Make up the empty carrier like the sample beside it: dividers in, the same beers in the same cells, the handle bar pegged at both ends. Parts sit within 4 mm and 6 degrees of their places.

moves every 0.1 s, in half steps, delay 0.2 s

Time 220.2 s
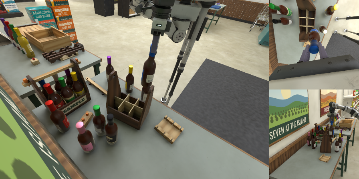C544 R521562372500600500522500598028e511532457

R471580409499528501500
R486588423500524500500
R493584448500518500500
R497570473500510500500
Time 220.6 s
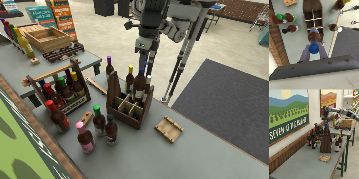C544 R514574357499600499539501592028e513537446

R501544493
R503518500
hold
hold
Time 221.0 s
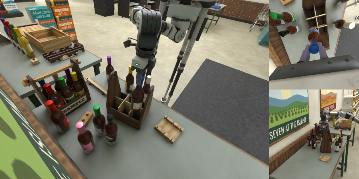C544 R513587352500600499545501589028e513544441

R510506495
R515514492501502501500
R515526492
R507532495
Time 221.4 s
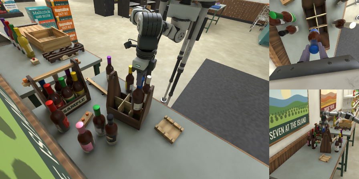C544 R515589351499600500545501589028e513544440

R503542500
R500548500
R500558500
R500566500
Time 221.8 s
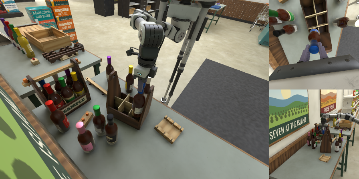C544 R516598350499600500546501589028e512548439

R500566503
R500562503
R500548500
R500532500e494524500
